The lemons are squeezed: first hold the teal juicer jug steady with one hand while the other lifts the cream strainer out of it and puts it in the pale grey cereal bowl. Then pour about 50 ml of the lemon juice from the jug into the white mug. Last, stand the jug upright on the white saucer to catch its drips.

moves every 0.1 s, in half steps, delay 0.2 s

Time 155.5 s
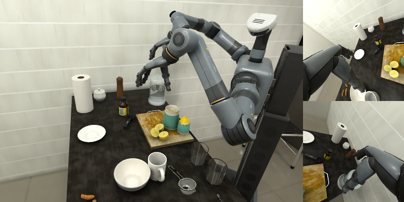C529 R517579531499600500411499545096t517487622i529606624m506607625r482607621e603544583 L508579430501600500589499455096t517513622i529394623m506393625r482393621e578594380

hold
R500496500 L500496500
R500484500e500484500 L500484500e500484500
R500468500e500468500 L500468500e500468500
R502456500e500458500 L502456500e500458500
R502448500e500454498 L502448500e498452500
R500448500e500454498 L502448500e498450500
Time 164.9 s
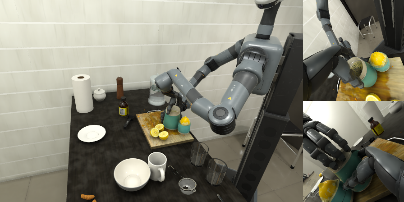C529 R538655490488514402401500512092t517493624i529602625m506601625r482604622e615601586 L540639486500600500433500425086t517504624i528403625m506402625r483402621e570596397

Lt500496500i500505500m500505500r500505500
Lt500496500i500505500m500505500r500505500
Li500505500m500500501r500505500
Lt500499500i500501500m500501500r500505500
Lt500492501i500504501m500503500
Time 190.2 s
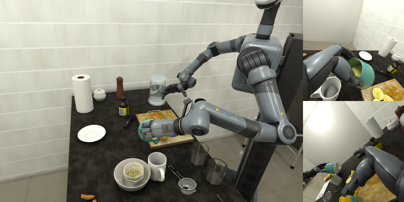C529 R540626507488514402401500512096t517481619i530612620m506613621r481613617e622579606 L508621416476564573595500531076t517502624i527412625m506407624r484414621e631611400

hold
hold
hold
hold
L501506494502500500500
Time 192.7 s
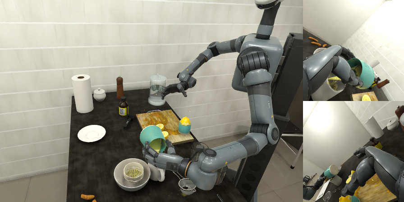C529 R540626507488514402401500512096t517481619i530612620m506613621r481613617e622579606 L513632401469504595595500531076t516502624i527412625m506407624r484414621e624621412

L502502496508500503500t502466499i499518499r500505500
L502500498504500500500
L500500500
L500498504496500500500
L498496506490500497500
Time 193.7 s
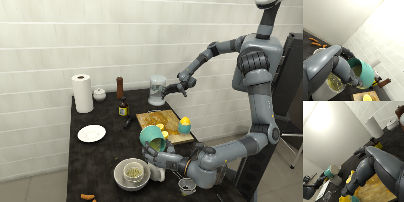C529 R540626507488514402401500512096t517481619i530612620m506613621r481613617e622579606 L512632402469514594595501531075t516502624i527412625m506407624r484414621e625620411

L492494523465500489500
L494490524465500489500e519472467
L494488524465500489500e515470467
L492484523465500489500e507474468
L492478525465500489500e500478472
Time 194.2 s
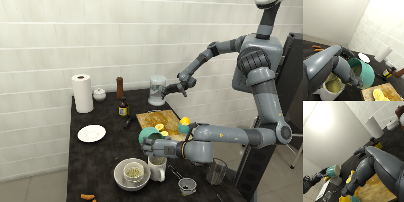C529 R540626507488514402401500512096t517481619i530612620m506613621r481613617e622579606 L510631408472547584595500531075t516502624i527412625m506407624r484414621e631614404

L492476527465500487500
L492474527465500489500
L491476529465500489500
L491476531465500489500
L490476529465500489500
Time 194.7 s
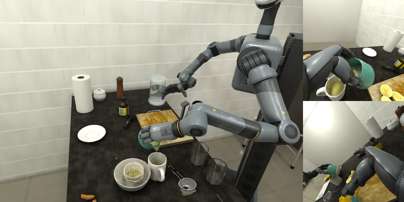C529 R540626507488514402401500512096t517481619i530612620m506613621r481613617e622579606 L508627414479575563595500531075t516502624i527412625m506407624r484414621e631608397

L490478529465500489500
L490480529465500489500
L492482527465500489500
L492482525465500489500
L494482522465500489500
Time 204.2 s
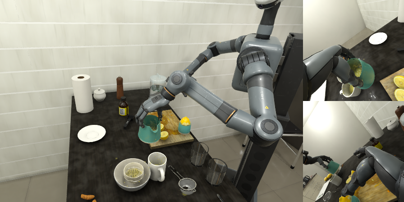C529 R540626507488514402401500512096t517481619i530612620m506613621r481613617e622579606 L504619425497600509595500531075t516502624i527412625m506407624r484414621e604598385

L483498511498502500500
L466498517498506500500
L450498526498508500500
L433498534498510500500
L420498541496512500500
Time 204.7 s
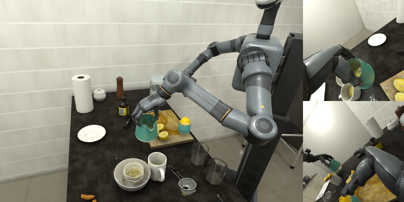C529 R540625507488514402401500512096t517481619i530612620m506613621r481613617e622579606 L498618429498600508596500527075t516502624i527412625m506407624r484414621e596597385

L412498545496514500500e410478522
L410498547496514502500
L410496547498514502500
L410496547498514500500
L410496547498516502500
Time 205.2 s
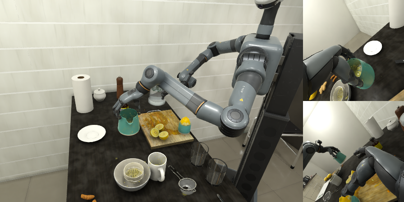C529 R540626507488514402401500512096t517481619i530612620m506613621r481613617e622579606 L475619440500600504599500515075t516502624i527412625m506407624r484414621e573592393

L410498549496516502500
L412502547496514502500
L414504547498514502500
L420512543498514502500
L428520540498512502500
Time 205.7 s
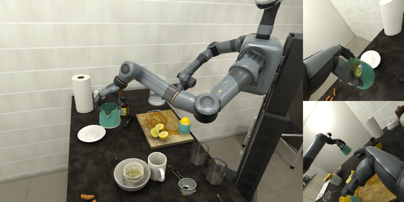C529 R540626507488514402401500512096t517481619i530612620m506613621r481613617e622579606 L450619453500600501600499502075t516502624i527412625m506407624r484414621e553589410

L437530535500510502500
L443540531500510502500
L451546528500508502500
L458548525500506502500
L464542521500506502500
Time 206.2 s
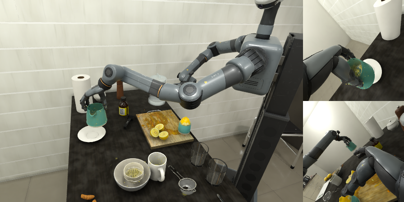C529 R540626507488514402401500512096t517481619i530612620m506613621r481613617e622579606 L434627461500600500600500492075t516502624i527412625m506407624r484414621e542586428

L472532518500506502500
L483522511
L492514505
L496506504
L500500502500500500500
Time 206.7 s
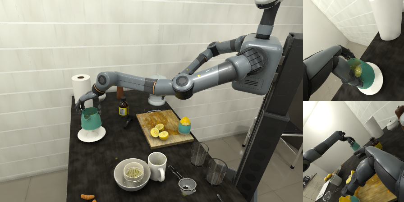C529 R540626507488514402401500512096t517481619i530612620m506613621r481613617e622579606 L427635465500600500599500488075t516502624i527412625m506407624r484414621e539583439

hold
L500498500
hold
hold
hold
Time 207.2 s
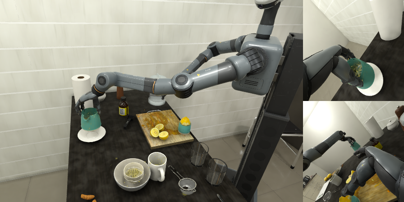C529 R540626507488514402401500512096t517481619i530612620m506613621r481613617e622579606 L427635465500600500599500488075t516502624i527412625m506407624r484414621e538582441

hold
hold
hold
L500508500
L500518498
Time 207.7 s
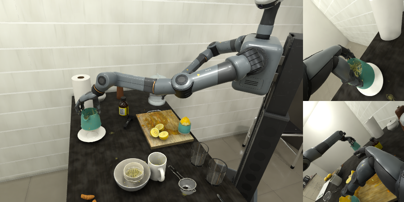C529 R540626507488514402401500512096t517481619i530612620m506613621r481613617e622579606 L427635465500600500599500488075t516502624i527412625m506407624r484414621e538582441

L500530498
L498538496
L498540498
L500534498
L500524500
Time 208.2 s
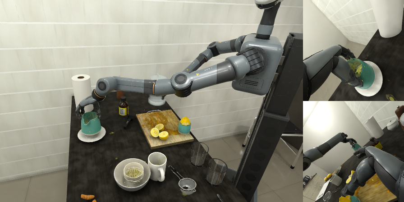C529 R540626507488514402401500512096t517481619i530612620m506613621r481613617e622579606 L426644464500600500599500488075t516502624i527412625m506407624r484414621e538583446

L500516500
L500508500
L500506500
hold
hold
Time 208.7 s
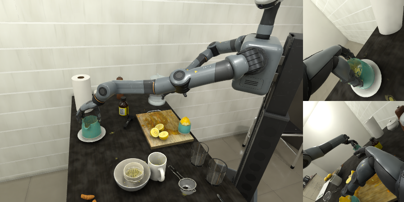C529 R540626507488514402401500512096t517481619i530612620m506613621r481613617e622579606 L426648464500600500599500488075t516502624i527412625m506407624r484414621e537581452

hold
hold
hold
hold
L502502500
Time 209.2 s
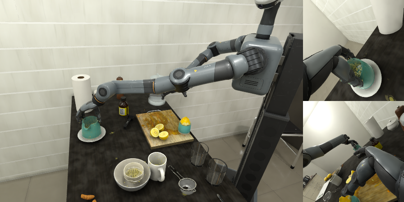C529 R540626507488514402401500512096t517481619i530612620m506613621r481613617e622579606 L426648464500600500599500488075t516502624i527412625m506407624r484414621e537581452

L502504500
L500504500
L500498500
hold
hold
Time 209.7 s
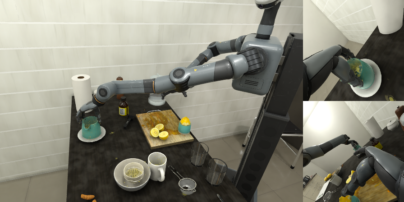C529 R540626507488514402401500512096t517481619i530612620m506613621r481613617e622579606 L426649464500600500599500488075t516502624i527412625m506407624r484414621e537580453

hold
hold
hold
hold
hold
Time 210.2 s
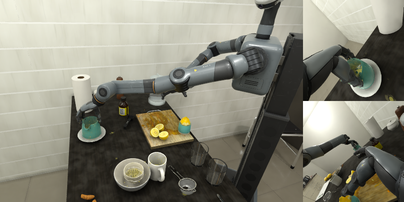C529 R540626507488514402401500512096t517481619i530612620m506613621r481613617e622579606 L426649464500600500599500488075t516502624i527412625m506407624r484414621e537580453

hold
Lt502471500i499516499m500508500r500504500
L500500500t500488501i500506500m500504500r500502500
Lt500501500i500499500m500499500r500499500
Lm500499500
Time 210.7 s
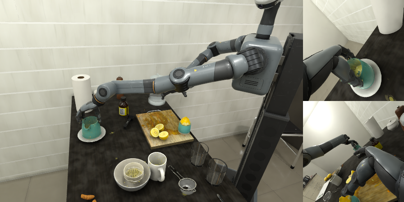C529 R540626507488514402401500512096t517481619i530612620m506613621r481613617e622579606 L426649464500600500599500488076t516502624i527412625m506407625r484414621e537580453

Lt500501500i500498500m500498500r500498500
Lt500501500i500498500m500498500r500497500
Lt500504499i500495500m500495500r500495500
Lt501508498i501490500m500490500r499489500
Li501490500r499485500
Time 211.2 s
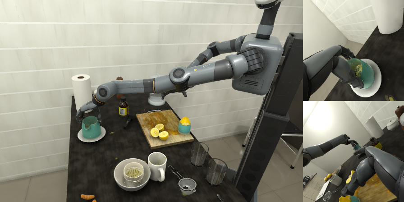C529 R540626507488514402401500512096t517481619i530612620m506613621r481613617e622579606 L426649464500600500599500488083t516505624i528409625m506404625r484410621e537580453

hold
Lt500501500i500495499
Lt500499500
hold
hold
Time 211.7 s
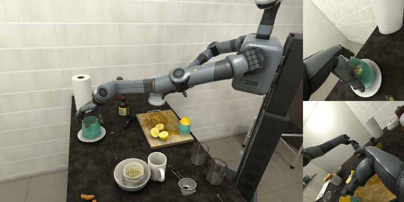C529 R540626507488514402401500512096t517481619i530612620m506613621r481613617e622579606 L426649464500600500599500488096t517512622i529397625m506395625r482395621e537580453

hold
L502496500
L500490500
L500480498
L500466500
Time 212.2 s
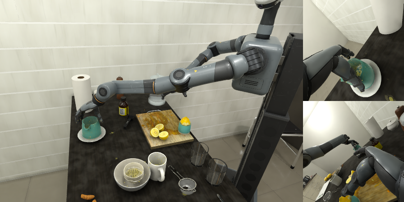C529 R540626507488514402401500512096t517481619i530612620m506613621r481613617e622579606 L426648464500600500599500488096t517511622i529396624m506395625r482395621e537581451

L502454498
L500442500
L500434500
L502430500
L502434500
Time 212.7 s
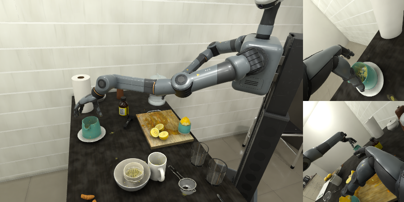C529 R540626507488514402401500512096t517481619i530612620m506613621r481613617e622579606 L426637464499600500599501488096t517511622i529396624m506395625r482395621e538583443

L500442500
L500458500
L500474502
L500488500
hold
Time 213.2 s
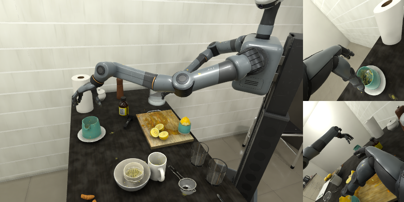C529 R540626507488514402401500512096t517481619i530612620m506613621r481613617e622579606 L426622464500600500599500488096t517511622i529396624m506395625r482395621e537579439

hold
hold
hold
hold
hold
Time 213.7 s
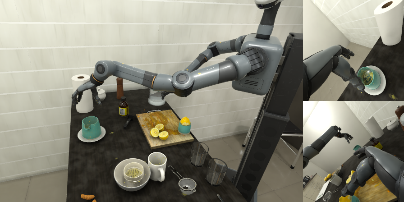C529 R540626507488514402401500512096t517481619i530612620m506613621r481613617e622579606 L426621464500600500599500488096t517511622i529396624m506395625r482395621e537579439

hold
hold
hold
hold
hold
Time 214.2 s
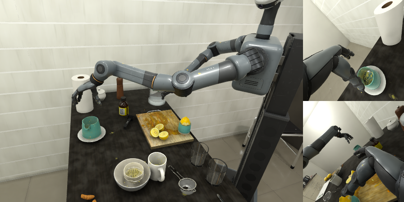C529 R540626507488514402401500512096t517481619i530612620m506613621r481613617e622579606 L426621464500600500599500488096t517511622i529396624m506395625r482395621e537579439

hold
hold
hold
hold
hold
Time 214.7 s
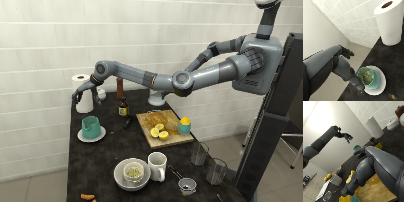C529 R540626507488514402401500512096t517481619i530612620m506613621r481613617e622579606 L426621464500600500599500488096t517511622i529396624m506395625r482395621e537579439

hold
hold
hold
hold
hold
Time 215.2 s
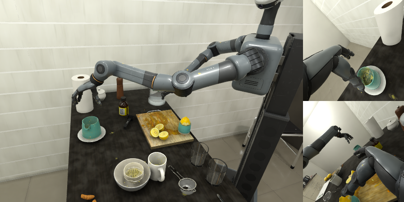C529 R540626507488514402401500512096t517481619i530612620m506613621r481613617e622579606 L426621464500600500599500488096t517511622i529396624m506395625r482395621e537579439

done
